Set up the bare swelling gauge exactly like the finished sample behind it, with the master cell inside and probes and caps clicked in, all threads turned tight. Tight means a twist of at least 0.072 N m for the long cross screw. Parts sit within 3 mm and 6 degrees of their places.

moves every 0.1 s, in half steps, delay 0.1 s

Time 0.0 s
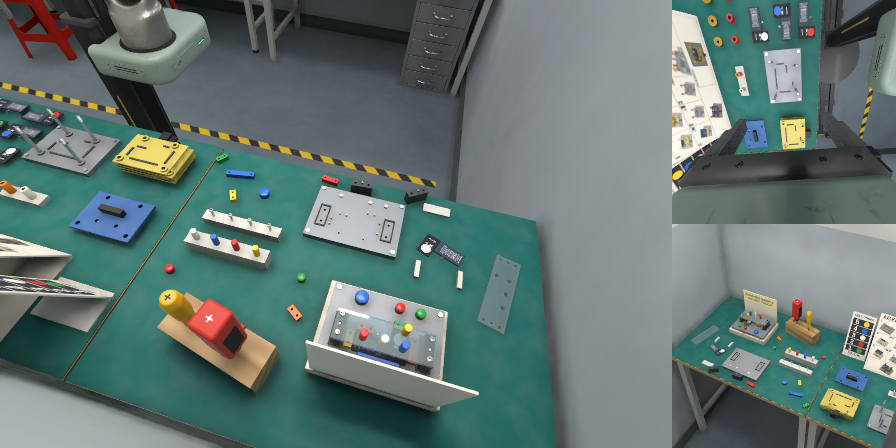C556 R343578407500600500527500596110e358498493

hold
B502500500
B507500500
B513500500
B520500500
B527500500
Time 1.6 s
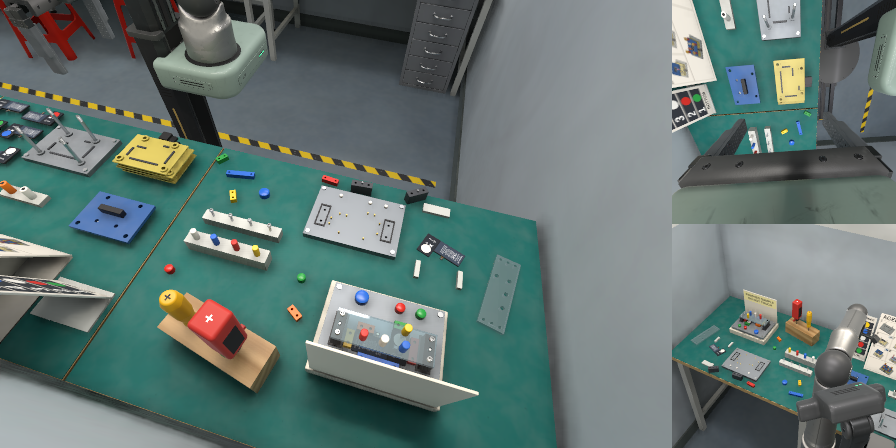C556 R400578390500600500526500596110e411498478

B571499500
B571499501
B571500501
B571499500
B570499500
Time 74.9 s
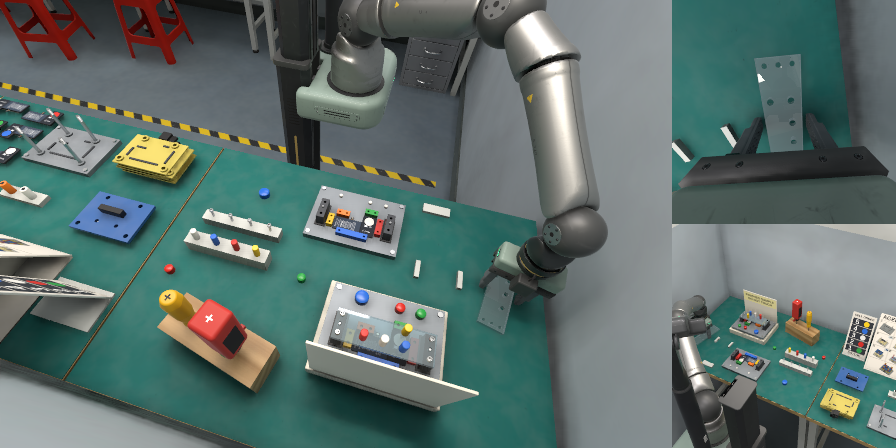C556 R593654315499600500587501451062e575557395

R500500500500500500460
R500500500500500500490
R497496501500502500490
R489478505500506500490
R478460511498512499500
R449454528498526499500
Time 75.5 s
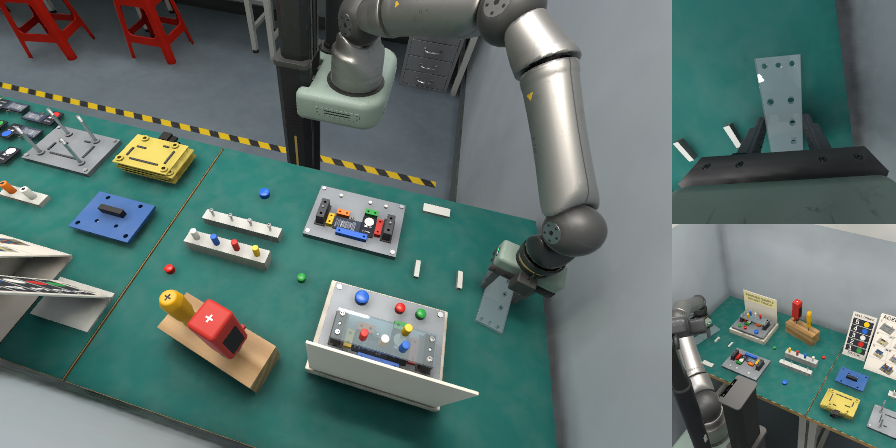C556 R591652315499600500586501449052e575555395

R419458544500542500500
R402462552502550501500
R397466556503554499500
R395468554503554499500
R395468554502552501500
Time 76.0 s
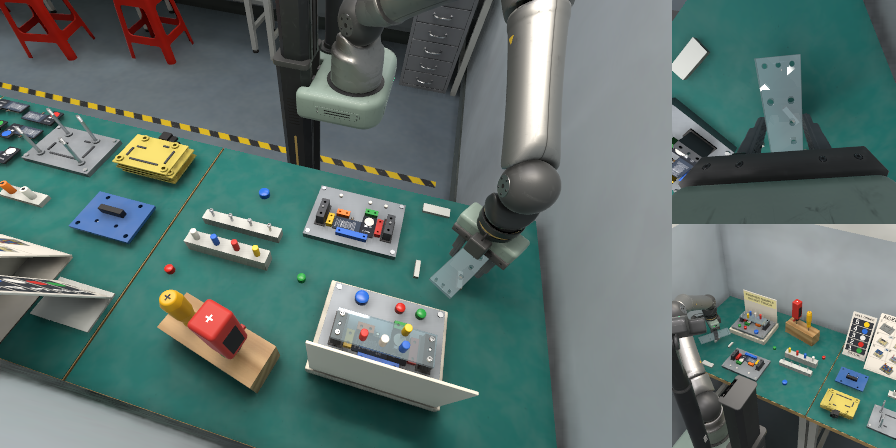C556 R570641327500600500561500420052e569536404

R397470556501554503500
R397468556500554500500
R397468556500552500500
R396470553502552501500
R401476553502552501500
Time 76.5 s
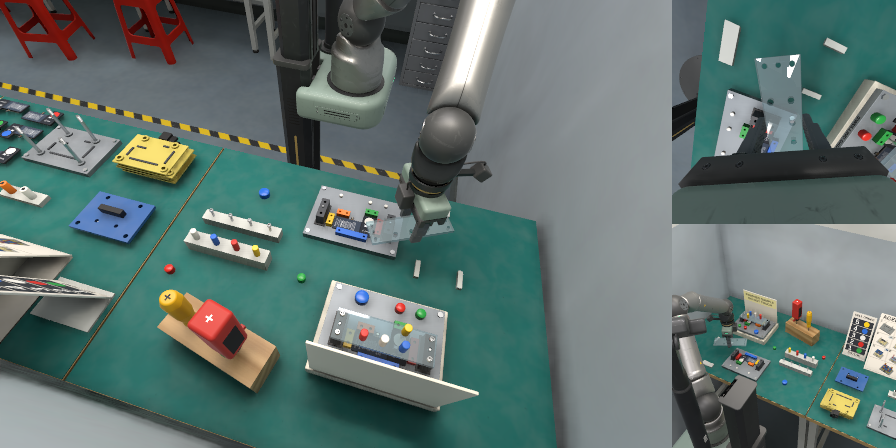C556 R541633342501600499514499401052e561522414

R406488550502550501500
R426516537500538500500
R451542525500524500500
R475550512502512501500
R489542505501506503500
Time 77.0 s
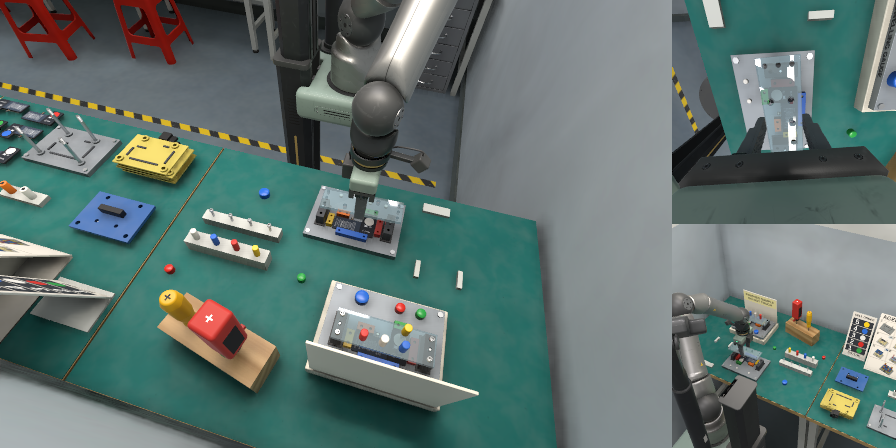C556 R520634354501600500475500403052e554518414

R497524501
hold
hold
hold
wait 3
R500504500
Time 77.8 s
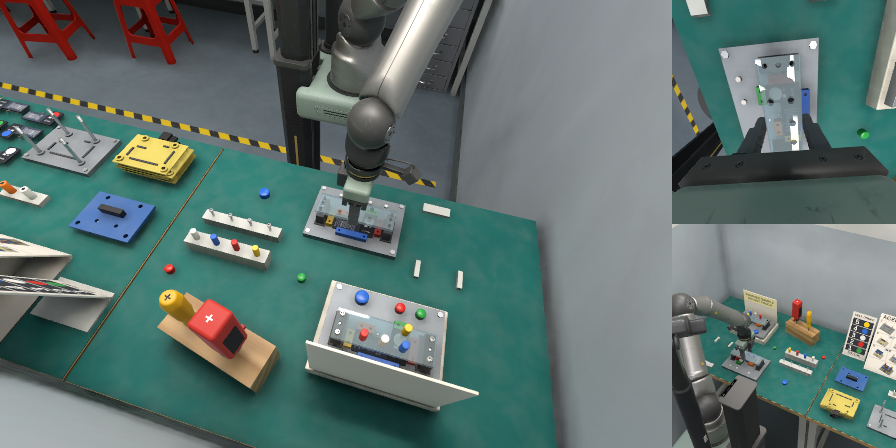C556 R518640354499600500472500404052e555521411

R502510501
R502512501
R500512500
hold
hold
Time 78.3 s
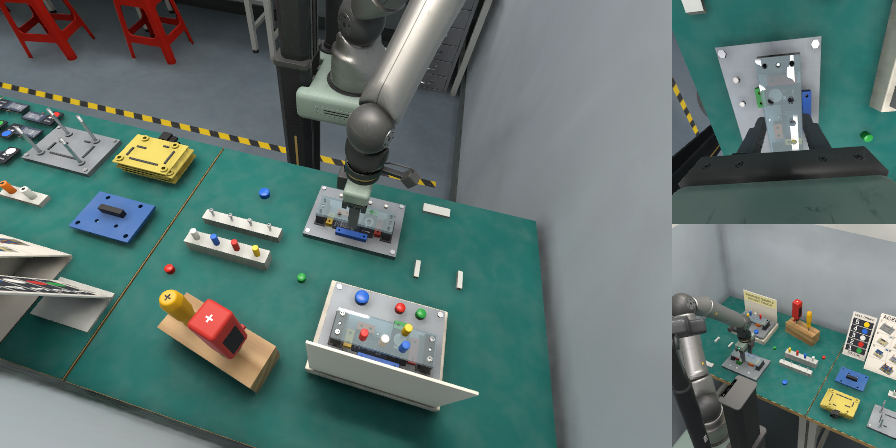C556 R518642354499600500472500404052e555522410

hold
R500500500500500500510
R500500500500500500507
hold
hold
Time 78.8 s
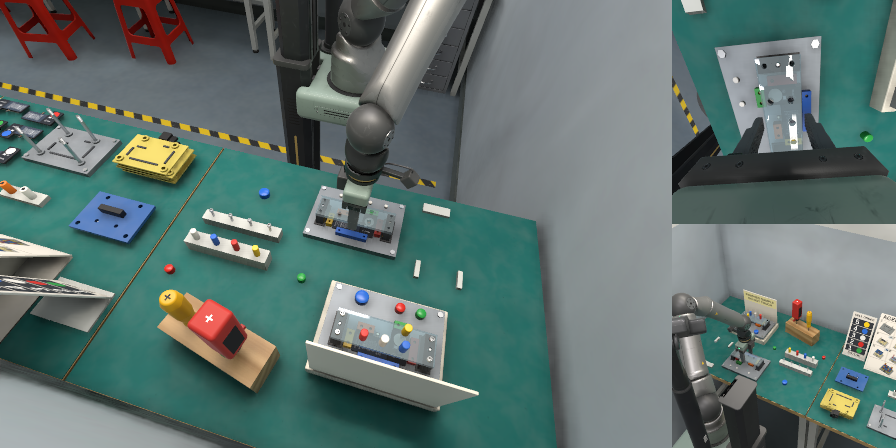C556 R518642354499600500472500404059e555522410

R500498500
R497480501500498500500
R491462499500490500461
R465464495500464500500
R437478489500440500500
R421494488501426498500
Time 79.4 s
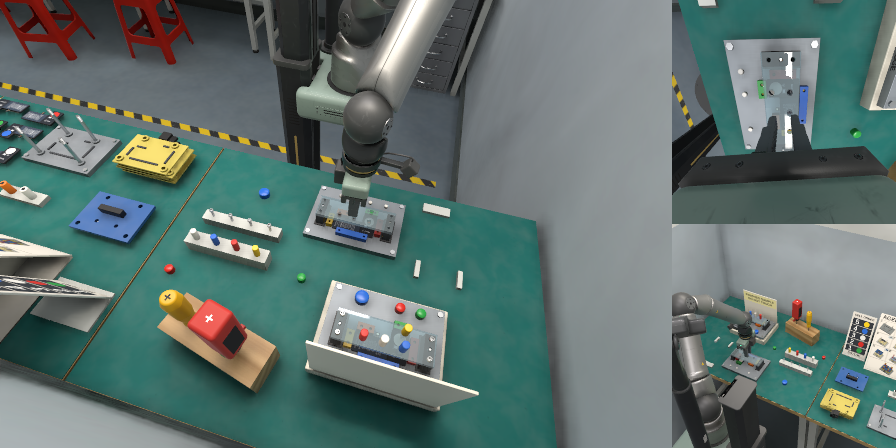C556 R515636354499600500485500401020e552519412

R419502488500420500500
R417506487500420500500
R418506485500422500500
R418508485500422500500
R419508488500420500500
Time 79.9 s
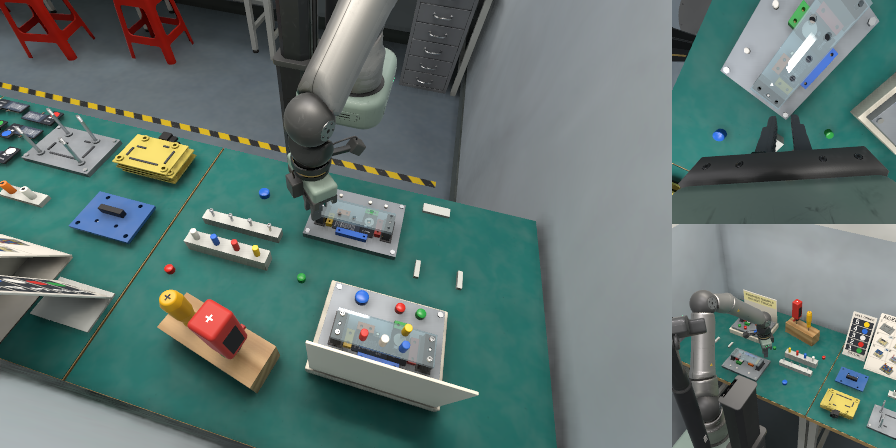C556 R493637350500600500555500416020e533518406

R420506489500422500500
R427506489500430500500
R448512491500450500500
R472518495499472502500
R489512498499488502500
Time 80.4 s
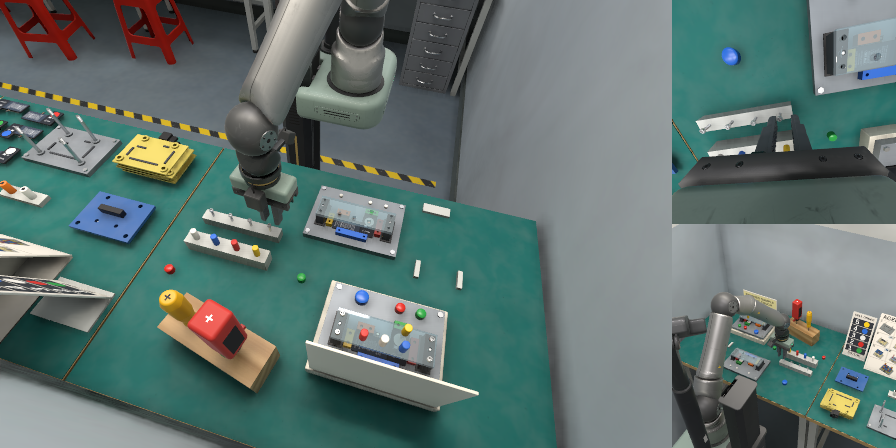C556 R473639347500600500595500468020e516522401

hold
R500502500500500500500
hold
R500500500
hold
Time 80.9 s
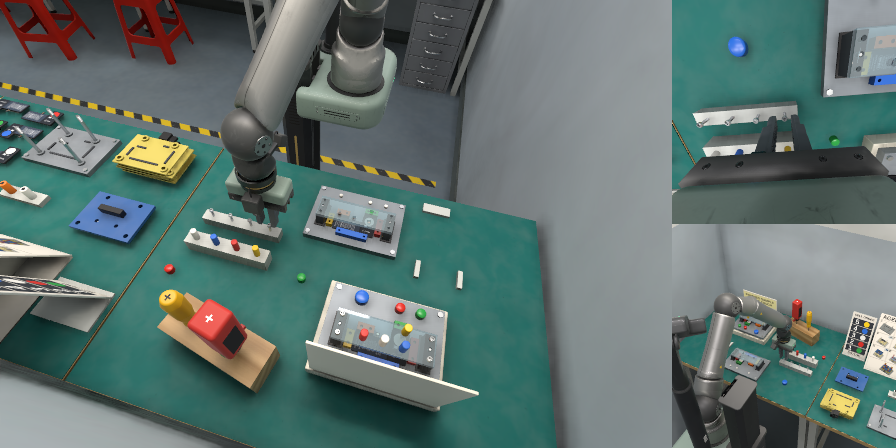C556 R472641347500600500596500473020e514523400

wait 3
R501512498
R501522498
R500518500
Re505504496
hold
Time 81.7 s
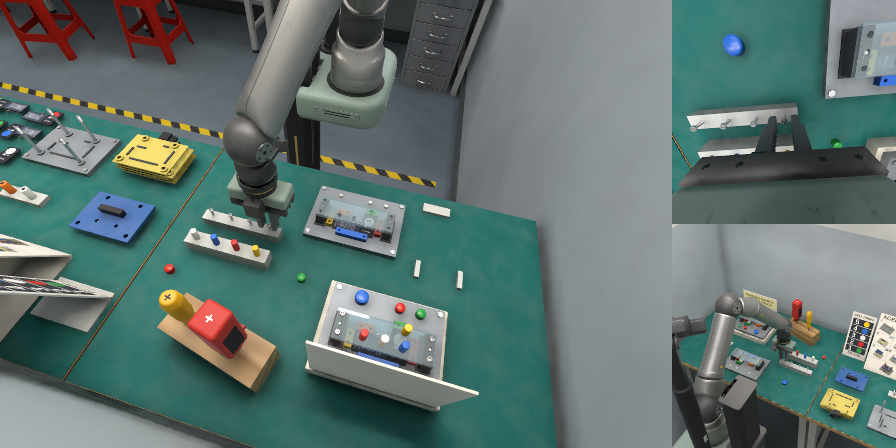C556 R472644347500600500596500473020e514524399

hold
R500500500500500500481
hold
hold
hold
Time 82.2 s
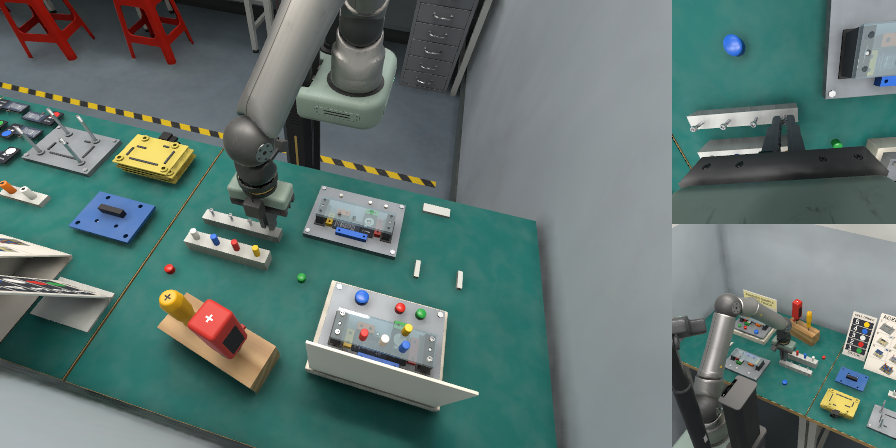C556 R472644347500600500596500473008e515524399

R500496500
R500476500
R500452500
R500432500
R507424500
R539436500
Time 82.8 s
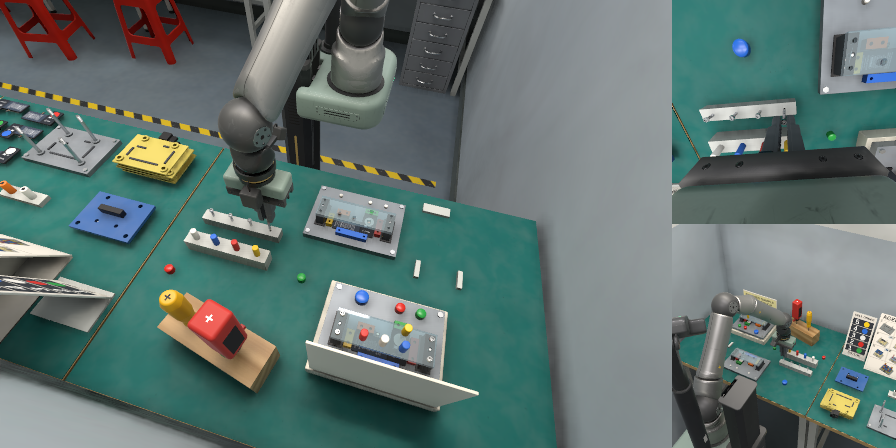C556 R472634347500600500596500473008e516520403

R575456500
R602474497
R612486496
R616494497
R616494497
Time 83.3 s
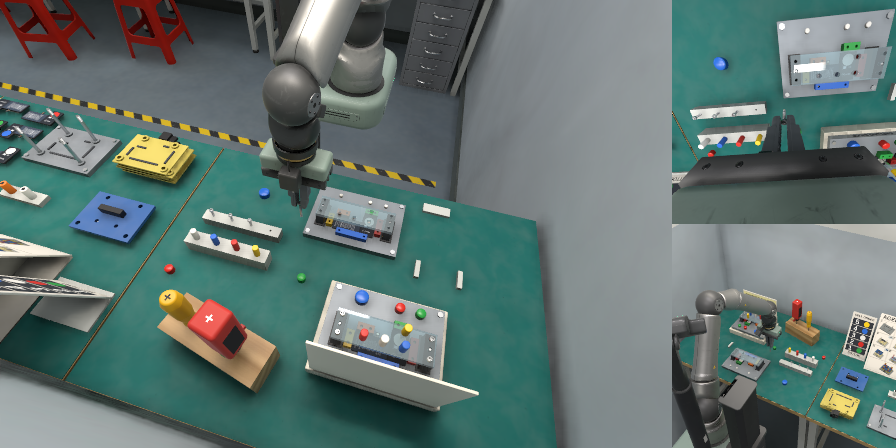C556 R493623346500600500596500473008e527513412

R616492497
R616492497
R616494497
R606496497
R574514497
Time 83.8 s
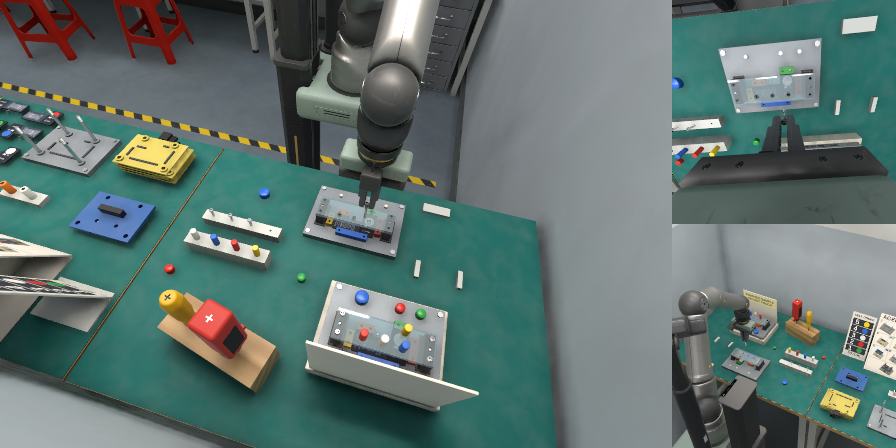C556 R525621345499600500596501473008e539511418

R540532498
R516536498
R503532499
R497528501
R499526502
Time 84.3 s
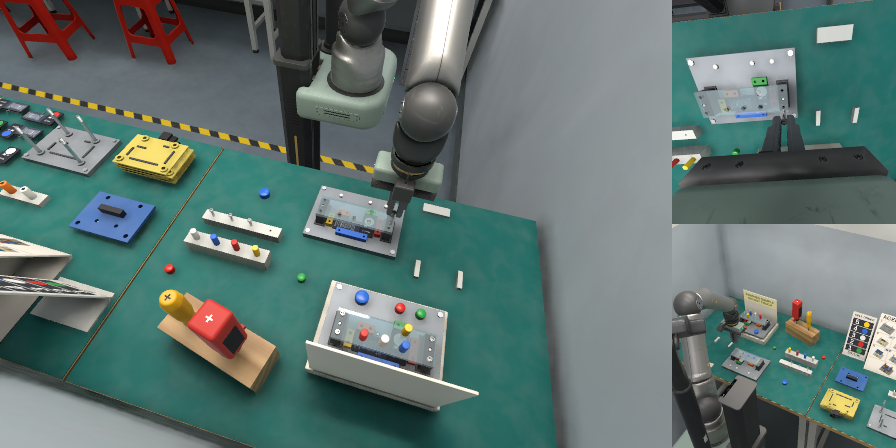C556 R536628345500600500596500473008e544514416

R500514500
R500504500
hold
R500500500
R500502500
R500514500
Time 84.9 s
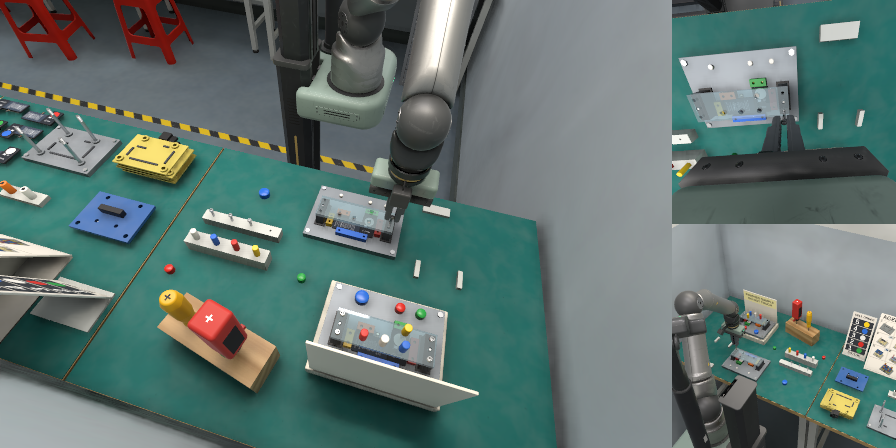C556 R536631345500600500596500473008e545515414

R502528501
R500532500
R500528500
R502522501
R503516499
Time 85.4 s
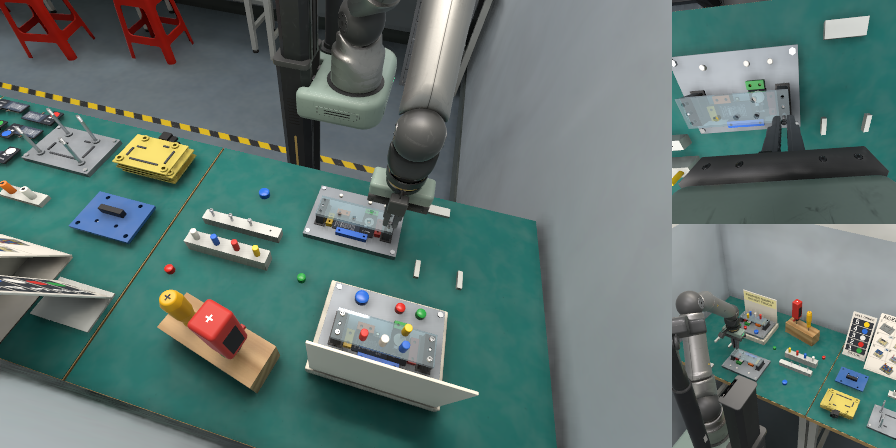C556 R536638345500600500596500473008e546518411

R500508500
hold
hold
R500500500500500500510
hold
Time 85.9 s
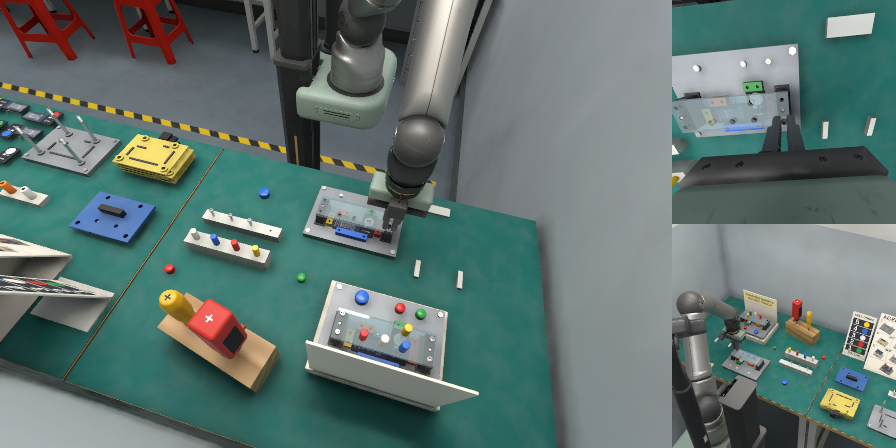C556 R536640345500600500596500473008e546519410

hold
hold
R498488499
R497468501
R476458503
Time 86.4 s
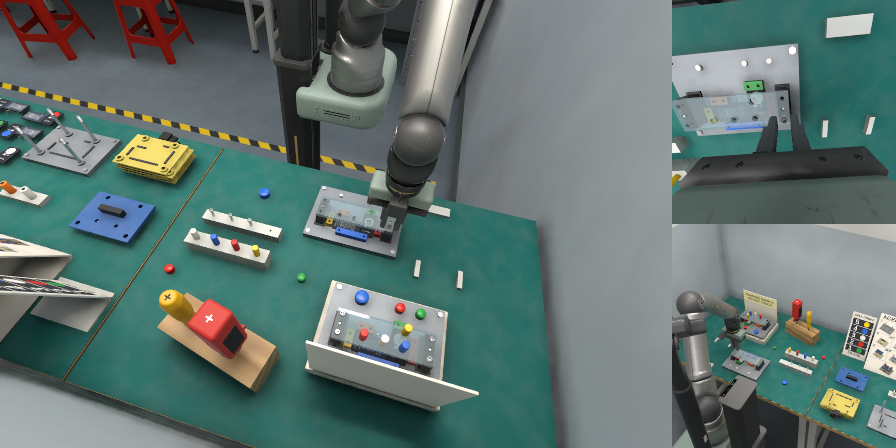C556 R535638345500600500596501473018e546518410

R440464503
R407480505
R393494507
R391502508
R389504507
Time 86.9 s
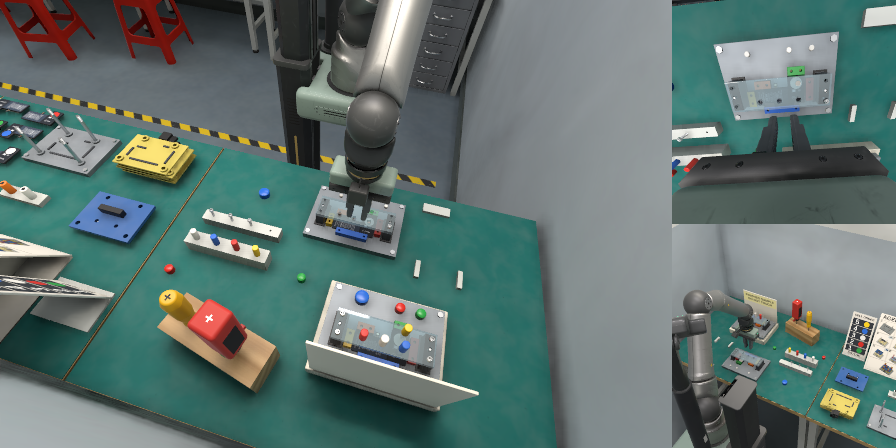C556 R515632347500600500596500473018e537514412

R389506507
R386506507
R386504507
R389504507
R391504508
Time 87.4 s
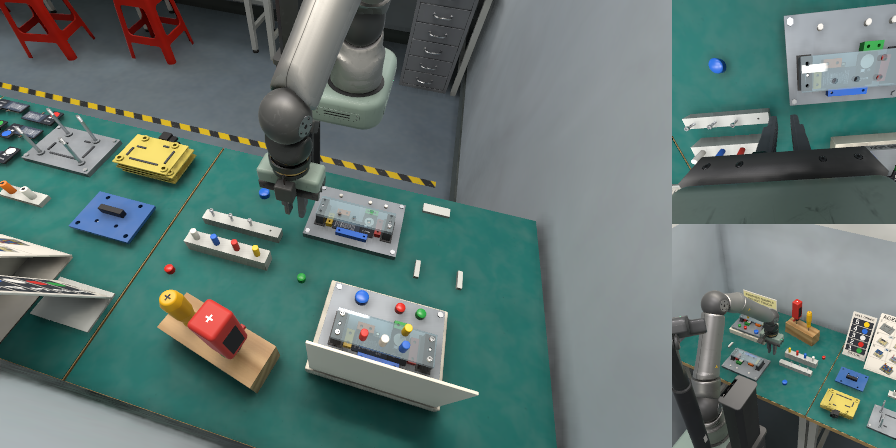C556 R484633348500600500596500473018e523516407

R392506506
R410518504
R446538504
R477544501
R493538500
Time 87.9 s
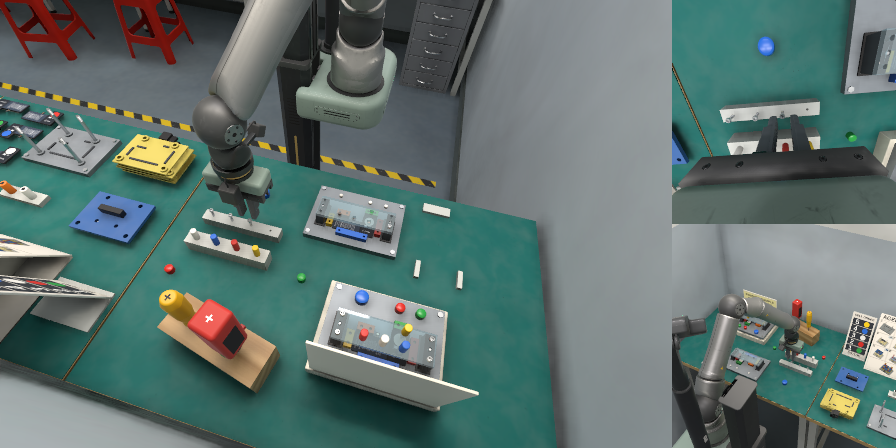C556 R461639350500600500596500473018e509522402

R498526499
R500512500
hold
hold
hold
R500500500500500500482
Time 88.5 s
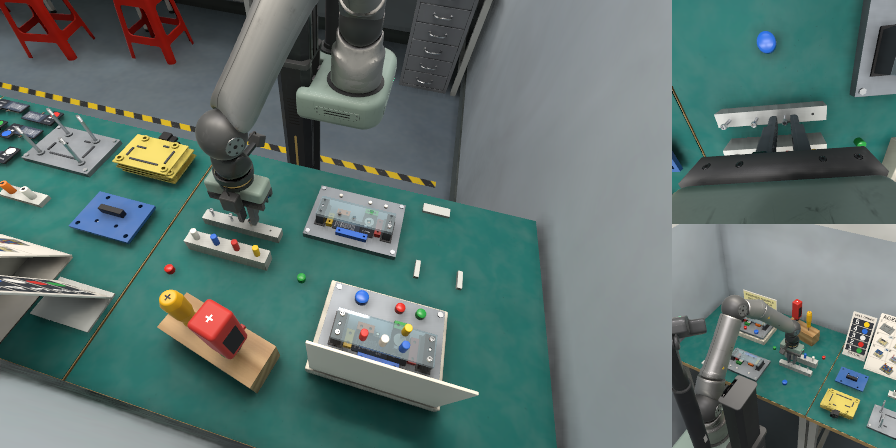C556 R461644350500600500596500473018e508525399

hold
hold
hold
R501488498
R501464498
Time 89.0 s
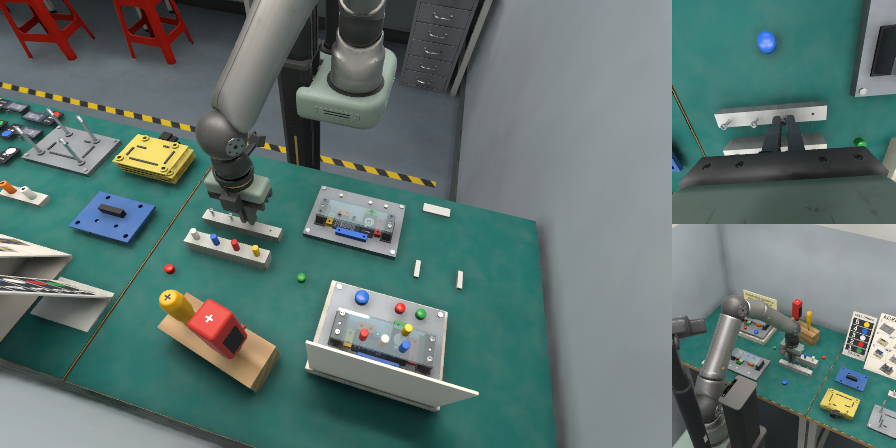C556 R461644350500600500596500473008e508525399

R502440501
R500424500
R519428501
R558446503
R591466504
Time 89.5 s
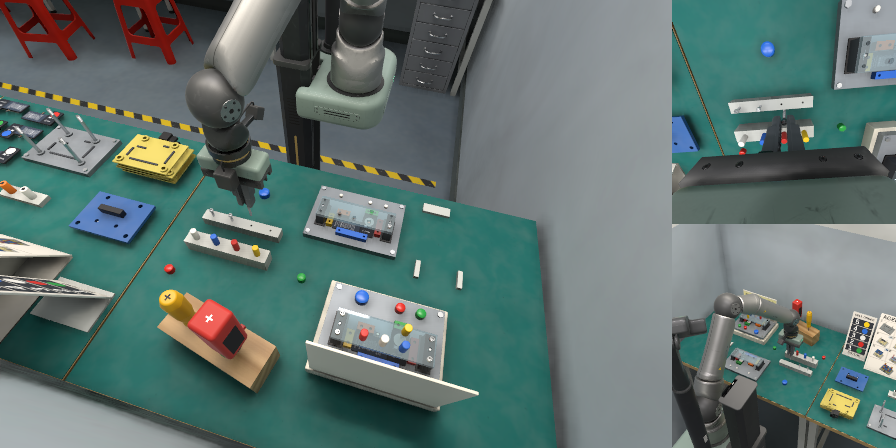C556 R464627350500600500596500473008e512518406

R609482504
R614492503
R616496504
R618496505
R618494505
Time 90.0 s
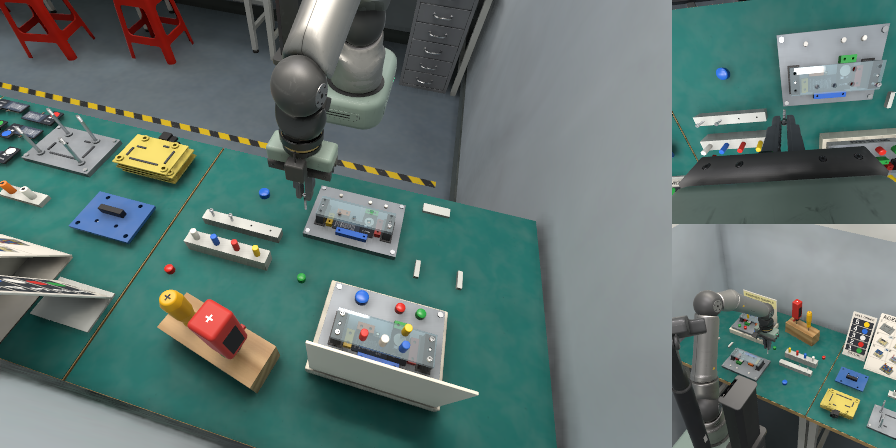C556 R495623351499600500596501473008e525511416

R616494504
R616494504
R616494504
R613494504
R591504504
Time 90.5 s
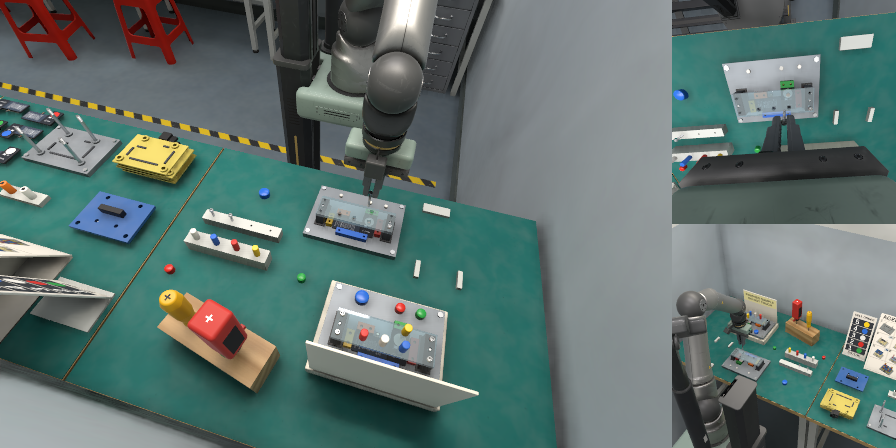C556 R527621352499600500596501473008e537508423

R555524504
R526536501
R507534500
R500530500
R498528499
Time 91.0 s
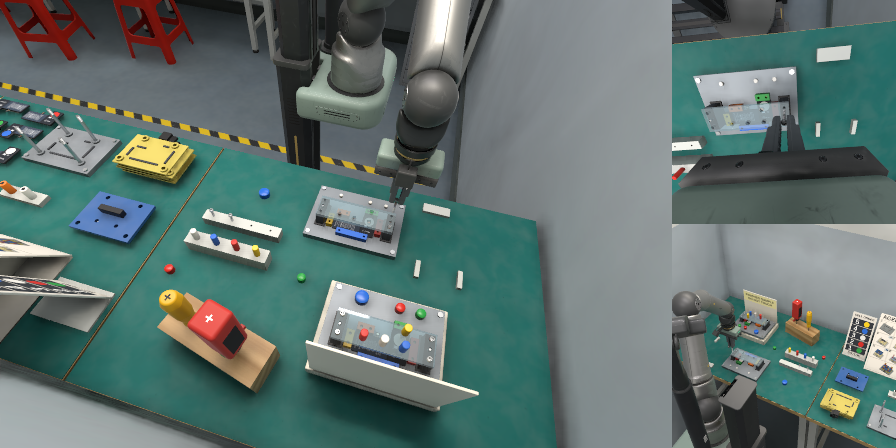C556 R538628353500600500596501473008e543510422

R500522500
hold
hold
hold
hold
R500514500
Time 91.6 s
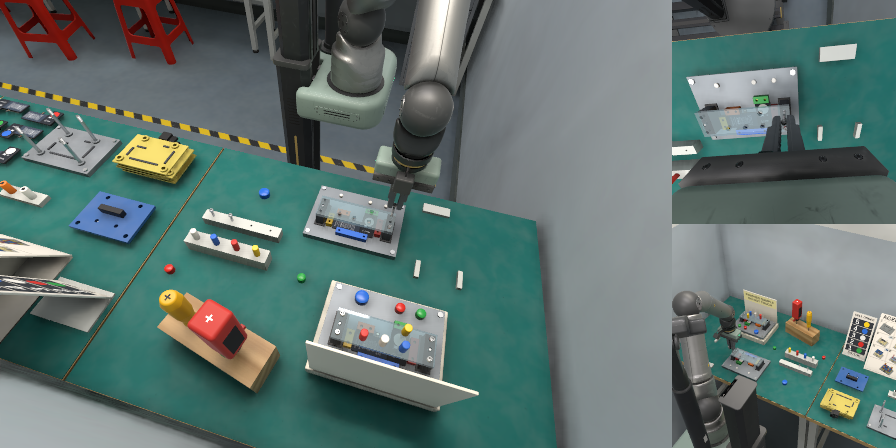C556 R538632353500600500596500473008e544511419

R501528498
R501532498
R500528500
R499522502
R500516500
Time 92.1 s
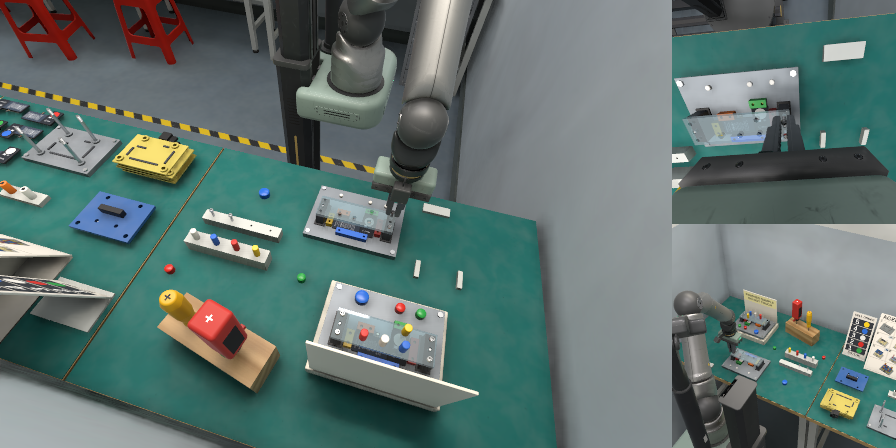C556 R538638353500600500596501473008e545514415

R502508501
hold
R500500500
hold
R500500500500500500510
hold
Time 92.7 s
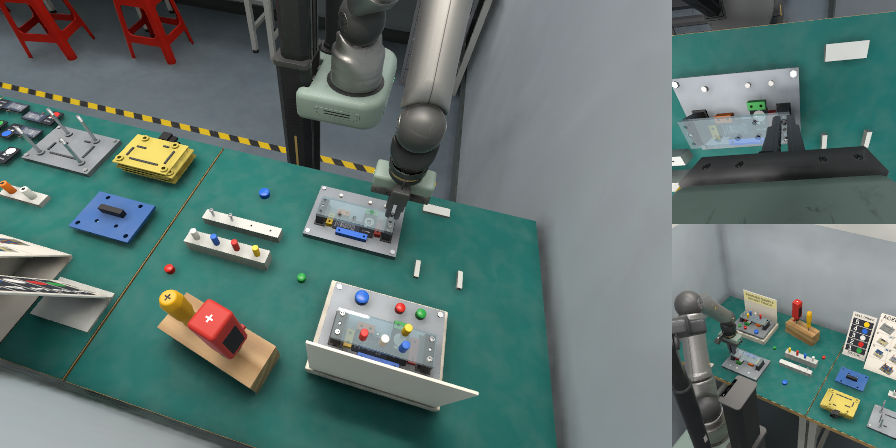C556 R538640353500600500596500473008e545515414

hold
hold
R500498500
R497478501
R490460500
R457460500
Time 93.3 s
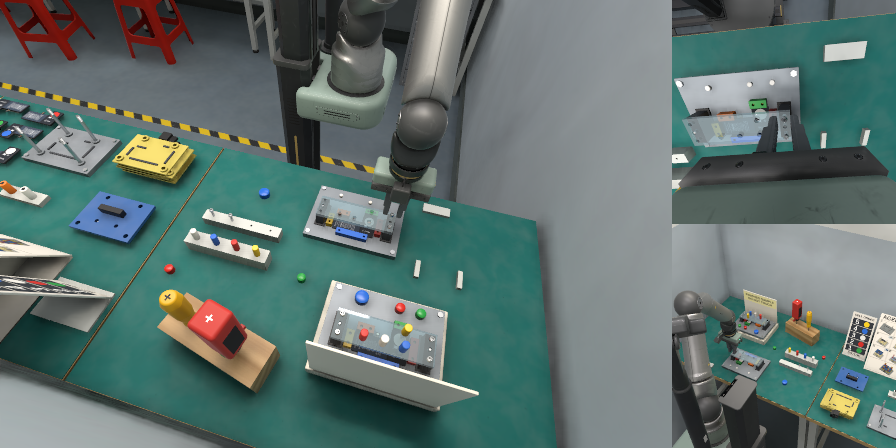C556 R538637353500600500596500473018e545514415

R421472499
R399486499
R391498501
R386502500
R386502500
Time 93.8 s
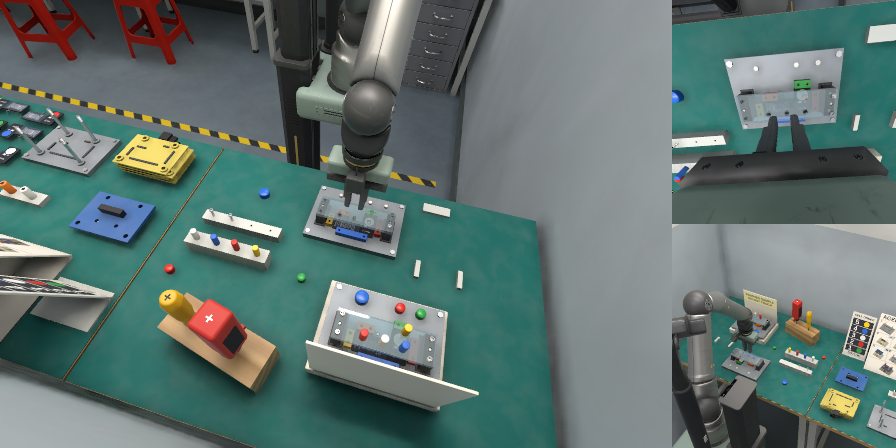C556 R513632353500600500596500473018e535511416

R386504500
R386504500
R386504500
R388502501
R388504501
